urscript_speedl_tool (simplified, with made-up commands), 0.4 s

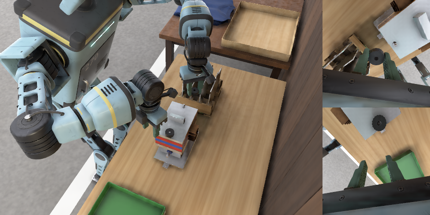R -51 753 539, -1 100 -1, 70 0 -72, 42. L 112 774 732, 0 100 -1, -96 0 -26, 30. Base. Camera 1005, -2 77 64, 100 2 0

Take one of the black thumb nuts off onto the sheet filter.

right: speedl(in_tool([0.048, 0.011, 0.019, -0.01, 0.00, 2.05]), a=5)
right: rq_move(159)
left: speedl(in_tool([-0.015, -0.032, 0.022, -0.01, -0.01, 2.06]), a=5)
left: rq_move(203)
set_base([0.000, 0.000, 0.000])
